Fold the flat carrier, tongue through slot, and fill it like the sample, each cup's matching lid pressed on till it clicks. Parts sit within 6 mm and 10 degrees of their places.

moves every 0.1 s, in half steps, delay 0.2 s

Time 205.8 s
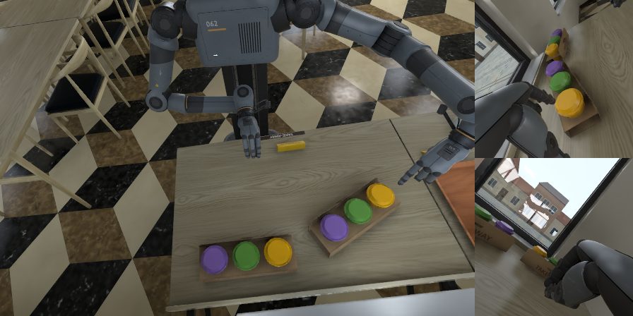C557 R496687380505581441508441420000t517540624i524552625m506551624r487552621e402667441 L617678348499600500580501560071t517513622i529395624m506456575r487460567e608627443

L456500491500510500500 B517501525
L456500491501510502500 B518501525
L453500491501510502500 B518501523
L452498489500510500500 B518501524
L453498491500510500500 B517501524
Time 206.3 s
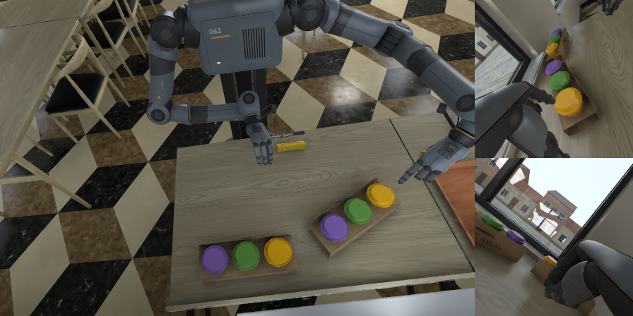C557 R506687372511581442516441421000t517540624i524552625m506551624r487552621e406667424 L618678349499600500579501561071t517513622i529395624m506456575r487460567e610628444

L454500492500510500500 B517501525
L454500492500510500500 B517501525
L456498491498510501500 B518501524
L455500489498510501500e499500496 B518501523
R499500498 L453500488500510500500 B517500523
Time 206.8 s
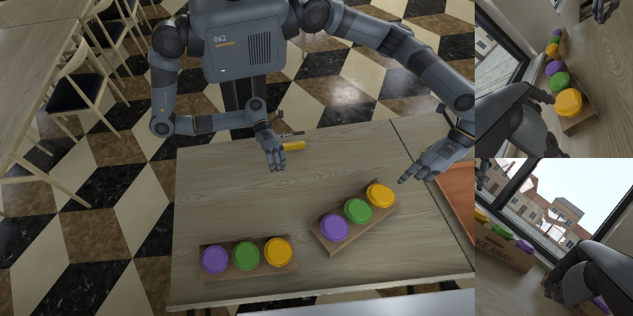C557 R516687365517581444523441423000t517540624i524552625m506551624r487552621e412667407 L617678350499600500579501561071t517513622i529395624m506456575r487460567e612630445

L453498488500510500500 B516500523
L454500492500510500500 B516501523
L458500494500508500500 B516501524
L461500492500508500500 B516501522
R499500498 L459500489500510500500 B515500520
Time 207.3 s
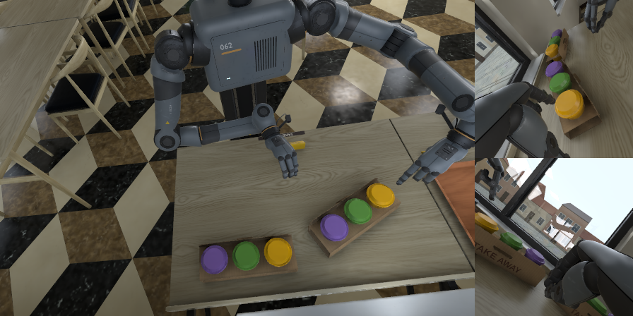C557 R526687359522581445530441425000t517540624i524552625m506551624r487552621e419667392 L616678349499600499580501561071t517513622i529395624m506456575r487460567e615631446

R496500498500502500500 L457498486500510500500 B515500520
L459498489501508502500 B514500520
L462500494501508502500 B513500520
L467500493498508501500 B513500519
R498500501 L466500492498508501500 B513500518
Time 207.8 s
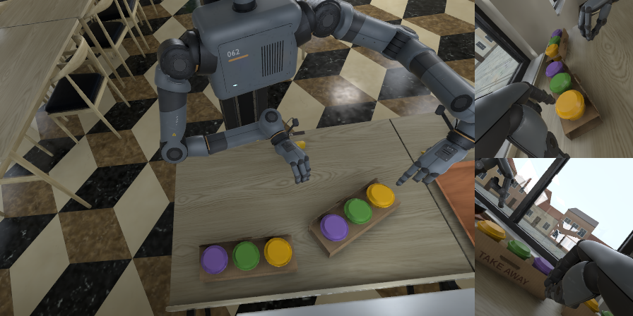C557 R535687354525581447535441427000t517540624i524552625m506551624r487552621e426667379 L616678348499600500580501560071t517513622i529395624m506456575r487460567e616633445

R497500499 L467500491500506500500 B512500517
R496500498 L469500489500506500500 B510500515
R496500498500502500500 L470498491500506500500 B510500515
L471498493500506500500 B509500514
R497500499 L474500493500506500500 B509500513
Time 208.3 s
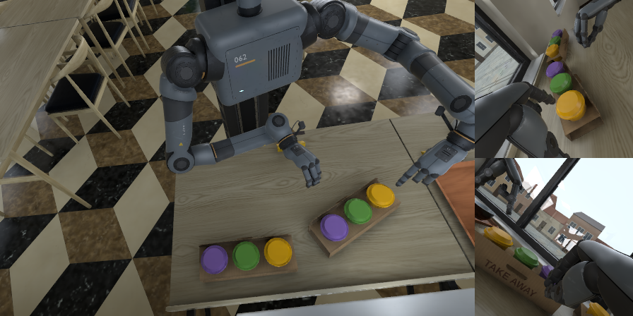C557 R543687351529581449540441430000t517540624i524552625m506551624r487552621e432667369 L615678347499600500580501560071t517513622i529395624m506456575r487460567e618634445

L476500492500506500500 B508500511
R496498498 L477500491500506500500 B507500510
R496498498500502500500 L480500492500504500500 B506500509
R496500498 L484498494500504500500 B505500508
R497500499 L487498494500504500500 B504500506
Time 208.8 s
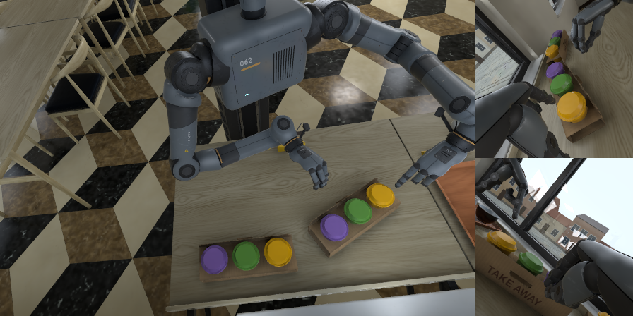C557 R548687349530581450542441431000t517540624i524552625m506551624r487552621e437667362 L614678346499600500580501559071t517513622i529395624m506456575r487460567e619635444

R496500498 L487500494 B503500505
R494500499500502500500 L488500493500502500500 B503500504
R494500499 L491500494
R496500498 L494500494500502500500
L495500496
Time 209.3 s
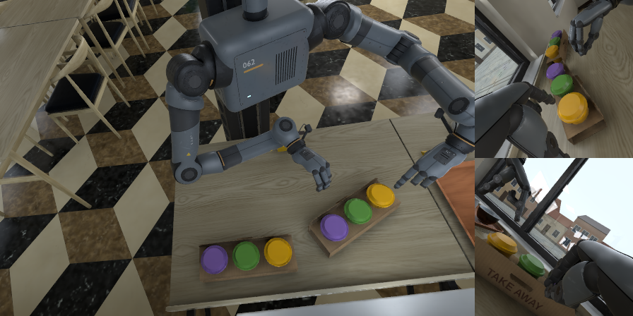C557 R549687347531581450543441432000t517540624i524552625m506551624r487552621e439667359 L614678345499600500581501559071t517513622i529395624m506456575r487460567e619636443

R496500498500502500500 L495498496500502500500
Rt500503499i500498499
hold
hold
Rt501504499i500497499
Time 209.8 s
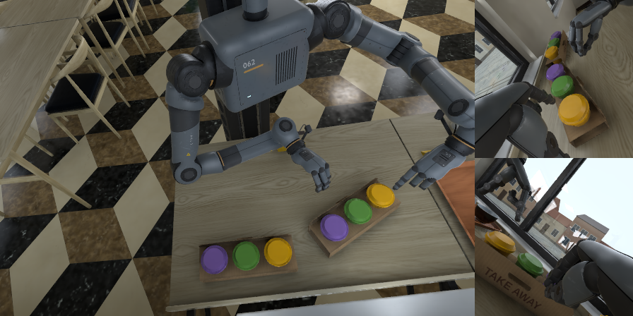C557 R549687347530581450542441431000t517540624i524552625m506551624r487552621e438667359 L612678344499600500582501558071t517513622i529395624m506456575r487460567e619636441

R500500500 L499500498
R501504497 L496502491505500497500
R503508493499500498500 L493504478508502494500
R506514487 L488508460515502490500
R508520483497500499500 L481512446521502488500
R507522481496500498500 L477514433525502483500
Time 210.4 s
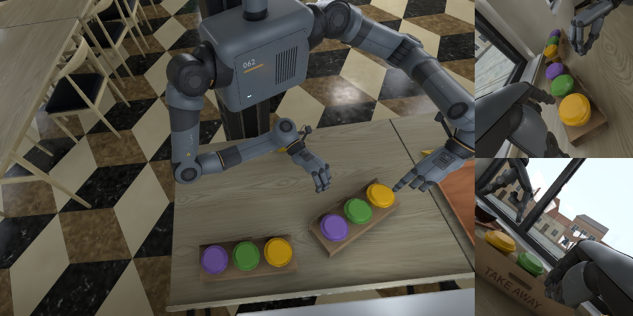C557 R549688346531581449542441431000t517541624i524552625m506551624r487552621e439667359 L612678342501600503582498557071t517513622i529395624m506456575r487460567e619636438

R508522480 L476514427528504481500
R508522480496500498500 L474514428530504480500
R509522482496500498500 L471518431528504481500
R508522483498498497500 L461524435522502486500
R506518484498498497500 L452530438514502488500
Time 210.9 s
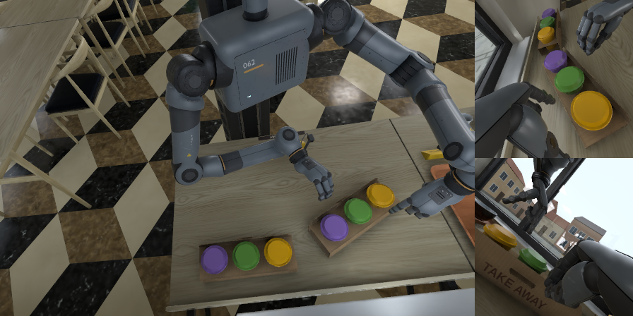C557 R551694341532579447541438433000t517541624i524552625m506551624r487552621e440666358 L607682326515595527581473551071t517513622i529395624m506456575r487460567e614633410

R504514488 L441542443
R504510492 L435552452
R502508496 L445560474
R502504499497500499500 L459564496498500501500
L477560513
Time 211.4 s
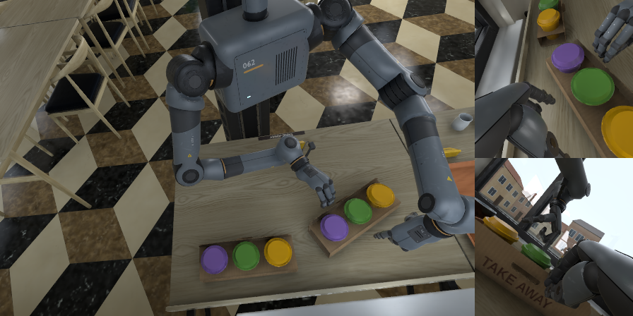C557 R553698337533577446540436434000t517541624i524552625m506551624r487552621e441666357 L594691310523589538579460546071t517513622i529395624m506456575r487460567e599632388

R502500499500500500500 L487546516
L492530513
R500500500 L496516508
L498508504
hold
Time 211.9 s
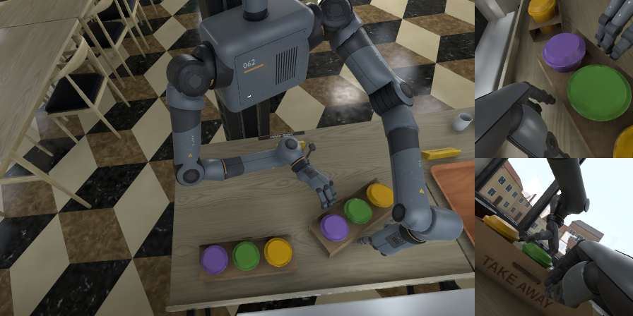C557 R553699337534577445540436435000t517541624i524552625m506551624r487552621e441666357 L587705312523590538579460546071t517513622i529395624m506456575r487460567e595637389

hold
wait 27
R502500499
R504500495
R506500491e506496491
R505502489
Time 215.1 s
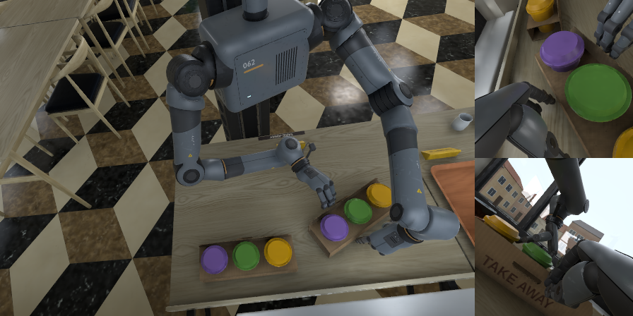C557 R554699337534577445540436435000t517541624i524552625m506551624r487552621e441666357 L587706312523590538579460546071t517513622i529395624m506456575r487460567e595638389

R505502489
R505502489 L500500500
R506502491
R507504488t500503499
R508506487
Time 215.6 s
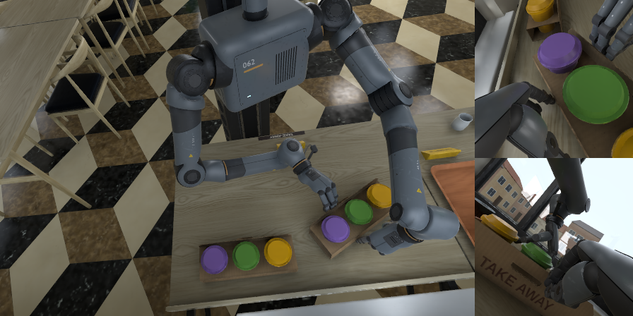C557 R555699334534576445540435435000t517540624i524552625m506549623r487552621e442666356 L587706312523590537579460546071t517513622i529395624m506456575r487460567e595638389

R508506487
R507506488
Li500499500
R504508492 Li500498499
R504508492
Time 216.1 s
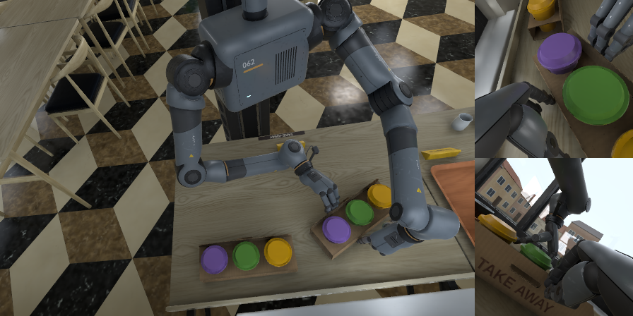C557 R556698333534576445540435435000t517539624i524551625m506546622r487552621e443666355 L587705312523590537579460547070t517513622i529396624m506456575r487460567e595638389

hold
Rm500504502
Li501496499
hold
Rt501504498 Li501496498
hold
Li501496499
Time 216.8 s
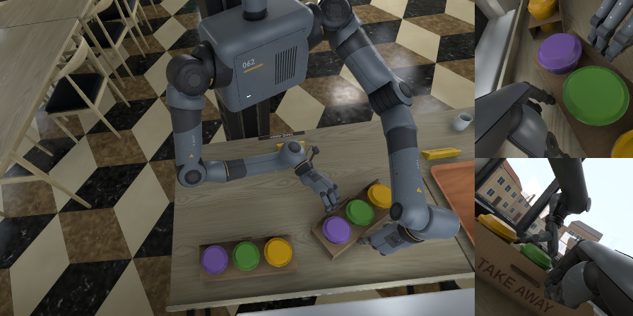C557 R556698333534576445540435435000t517539624i524551625m506546622r487552621e443666355 L587705312523590537578460548071t517513622i529395624m506456575r487460567e595638389

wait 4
Li500497499
hold
hold
hold
R504508492
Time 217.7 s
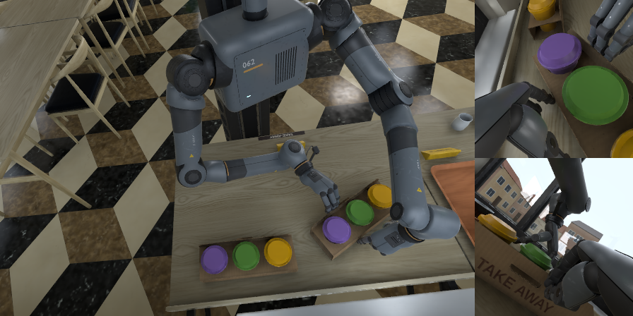C557 R556698333534576444540435435000t517539623i524551625m506546622r487552621e443666355 L587705312523590537578460548071t517513622i529395624m506456575r487460567e596638389

R507508488
R507508486
R509510484
R509510484
R507510486
R507510486
hold
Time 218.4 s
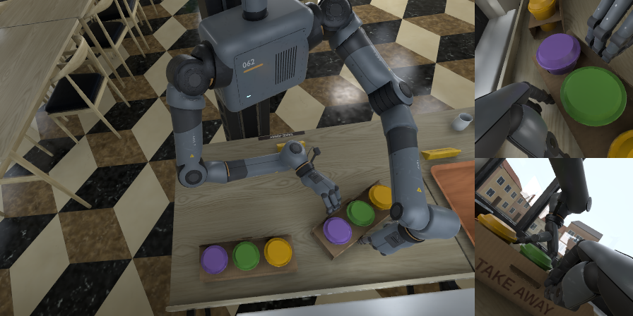C557 R557698332534576444540435435000t517539623i524551625m506546622r487552621e444665355 L588705312523590537578460548071t517513622i529395624m506456575r487460567e596638389

hold
Li500497498
hold
hold
Li500499499
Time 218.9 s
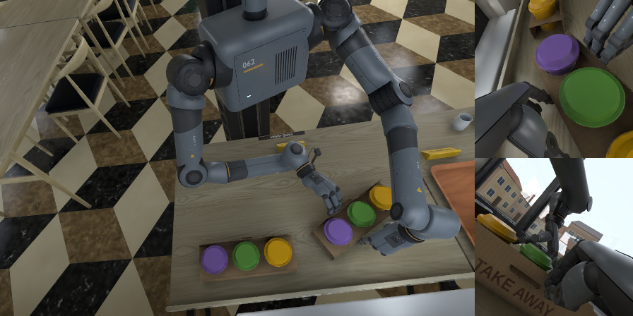C557 R557698331534576444540435435000t517539623i524551624m506546622r487552621e444665355 L588705312523590537578460548071t517513622i529395624m506456575r487460567e596638389

Li500501501
Li500503501
Li500505502
Li499507502
Li499508502
Li499508502
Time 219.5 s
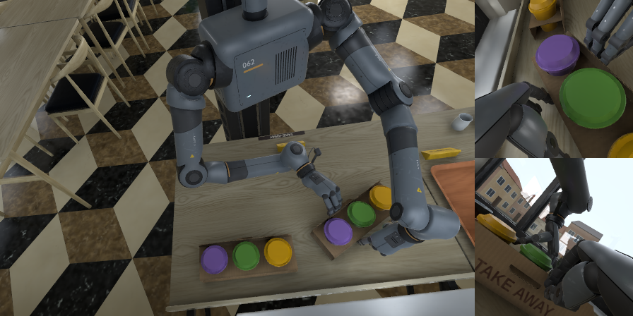C557 R557698331534576444540435435000t517539623i524551624m506546622r487552621e444665355 L587705311523590537578460548070t517513622i529396624m506456575r487460567e595638389

Li499509502
Li499509502
R504510492 Li499510503
L502502506i499510503
Li499510502
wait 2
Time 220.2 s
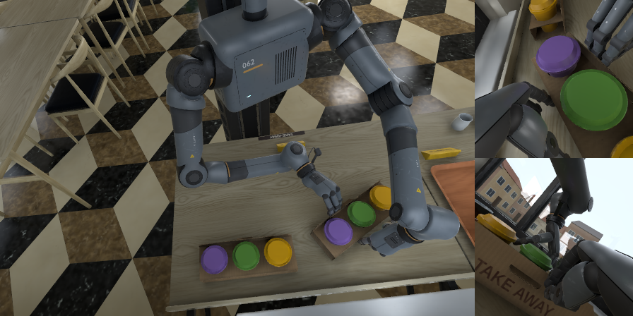C557 R557698331534576444540435435000t517539623i524551624m506546622r487552621e444665355 L587705311523590537578460548068t517513622i528401625m506456575r487460567e595638389

Li500505501
hold
hold
R502510492 L499504506i500504501
hold
Li500503500
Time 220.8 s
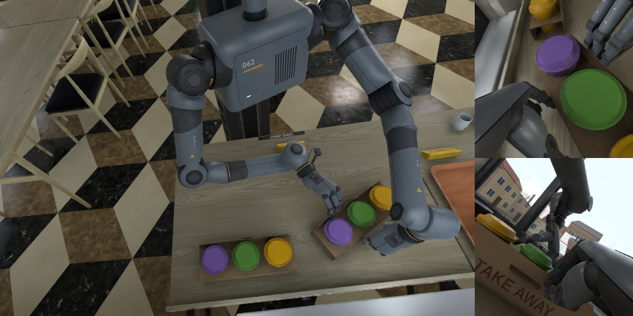C557 R557698331534576444540435435000t517539623i524551624m506546622r487552621e444665355 L587705311523590537578461548066t517512622i528404626m506456575r487460567e595638389

Li500502500
hold
Li500501500
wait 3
Li500502501
Li500503501
hold
Li500502500
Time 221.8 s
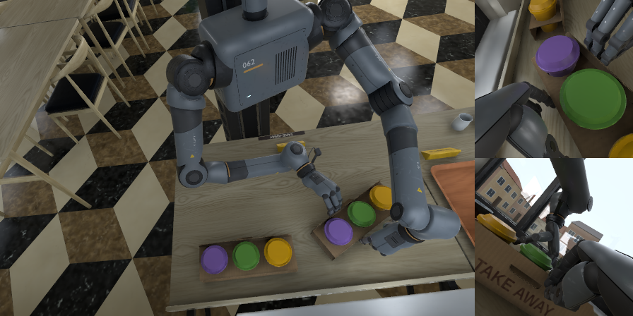C557 R557698331534576444540435435000t517539623i524551624m506546622r487552621e444665355 L587705311523590537578461548066t517512622i528403626m506456575r487460567e595638389

hold
Li500501500
hold
hold
Rt500505499
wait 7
R499510496
R497508502
R494506506
R492504510
R490500514
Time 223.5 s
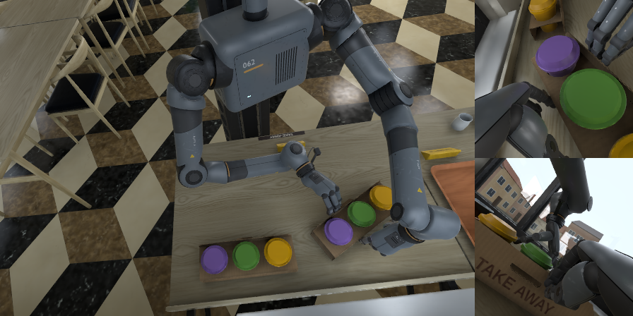C557 R557699332534576445540435435000t517540623i524551625m506549623r487552621e444666355 L587705311523590537579461548066t517512622i528403626m506456575r487460567e595638389

R489498517e493500500
R489496517e496500501
R491496516e495500503
R495498511
R498500504
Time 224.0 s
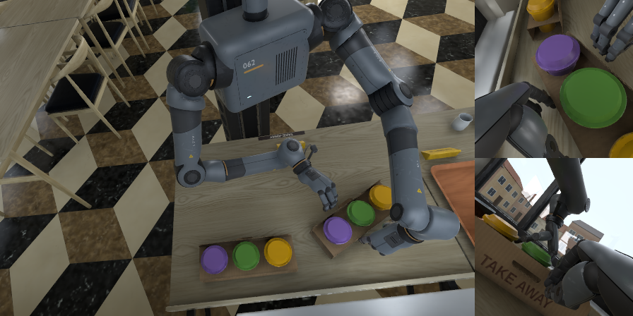C557 R554699335534577445540436435000t517540623i524552625m506550624r487552621e442666356 L587706312523590537579460547066t517512622i528404626m506456575r487460567e595638389

hold
hold
Rt500503499
hold
hold
hold
Li500499500
Li500499500
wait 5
Li500499499
Li500498499
hold
hold
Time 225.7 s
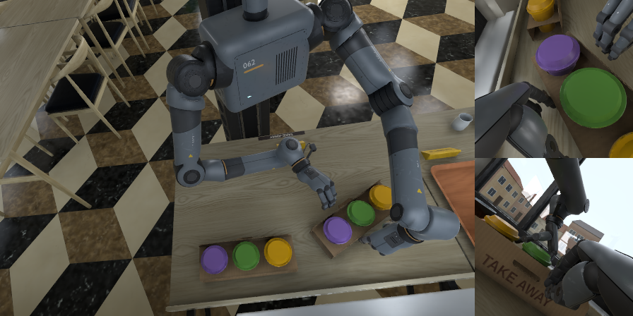C557 R554699336534577445540436435000t517540623i524552625m506550624r487552621e442666356 L587706312523590537579460546066t517512622i528404626m506456575r487460567e595638389

Li500499500
hold
Li500501500
hold
Li500501500
hold
Li500501501
hold
Li500502501
hold
Li500501500
Li500500499
Li500499500
Li500499500
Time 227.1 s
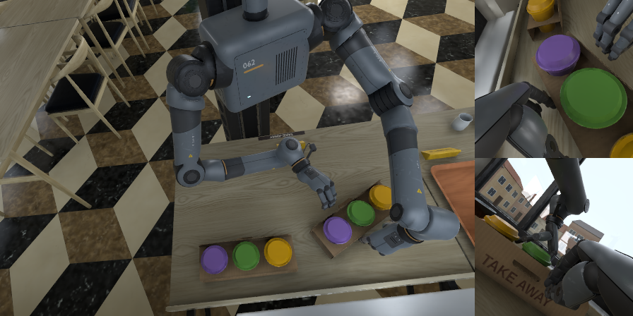C557 R554699336534577445540436435000t517540623i524552625m506550624r487552621e442666356 L587706312523590537579460546066t517512622i528405626m506456575r487460567e595638389

Li500499500
hold
Li500499499
Li500498499
hold
Li500499500
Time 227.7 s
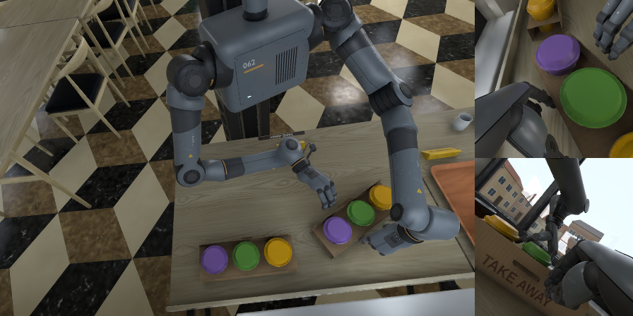C557 R554699336534577445540436435000t517540623i524552625m506550624r487552621e442666356 L587706312523590538579460546066t517512622i528404626m506456575r487460567e595638389

hold
Li500501500
hold
hold
hold
Li500501501
Li500502501
hold
hold
hold
Li500501500
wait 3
Li500501500
Li500501500
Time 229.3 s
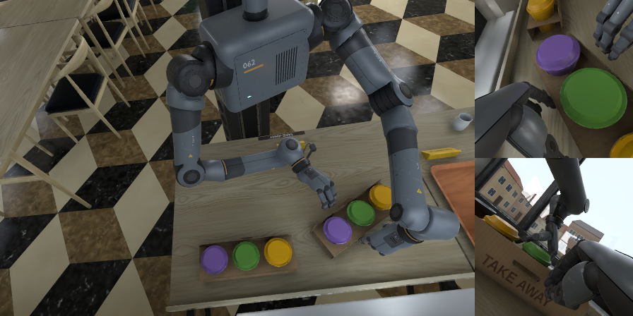C557 R554699336534577445540436435000t517540623i524552625m506550624r487552621e442666356 L587706312523590537579460546066t517512622i528405626m506456575r487460567e595638389

Li500500501
hold
Li500501500
Li500500499
Li500498499
Li501493498
Li501491497
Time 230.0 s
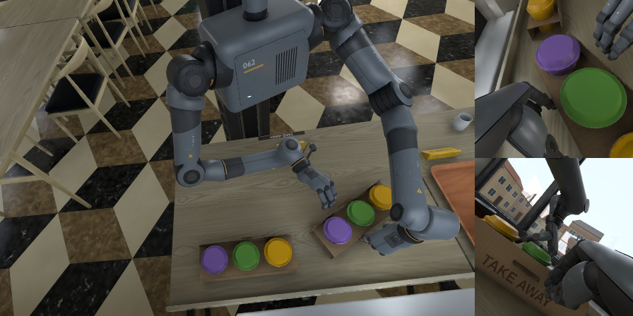C557 R554699336534577445540436435000t517540623i524552625m506550624r487552621e442666356 L587706312523590537579460546065t517512622i528406627m506456575r487460567e595638389

Li501489496
Li501488496
Li502487496
Li501488496
Li501490496
Li501494497
hold
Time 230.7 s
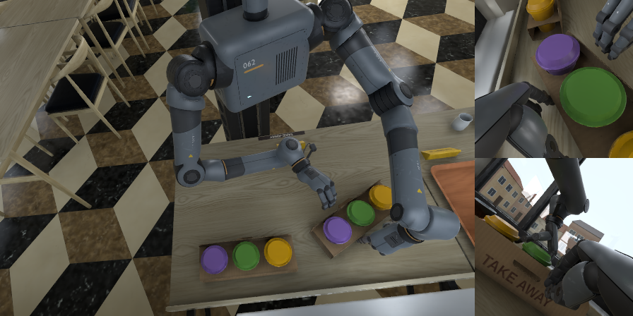C557 R554699336534577445540436435000t517540623i524552625m506550624r487552621e442666356 L587706312523590538579460546071t517512622i529395624m506456575r487460567e595638389

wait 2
R496494505 L502496496i501496498
R492486510 L506492491
R490472514 L509482484i500498499
R487460516 L511472483i500501500
R482448517t500500499i500500499m500502500r500502500 L512452485
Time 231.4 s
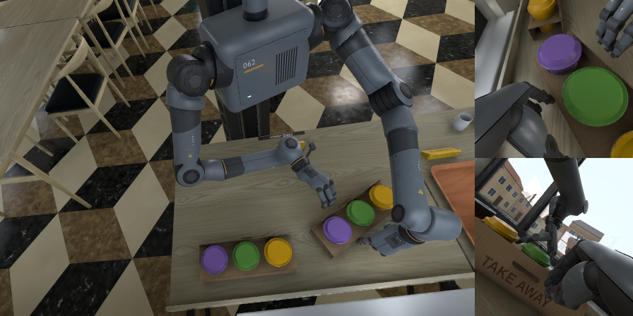C557 R553697337534577445540436435000t517540623i524552625m506550624r487552621e441666356 L588705311523590538579460546071t517512622i529393623m506456575r487460567e595637388

R478442514t500499500i500502500m500504501e482494495 L513434491
R475436509t500492500i501511501m500510501r499508500e483490492 L512418497i500497499
R474436505t500496500i500505500m500505500r500504500e480488492 L514410503
R471440500t500492500i501508500m500508500r499508500e477488494 L519410511
R467446498t500498500i500501500m500502500r500503500e474486493 L524414522
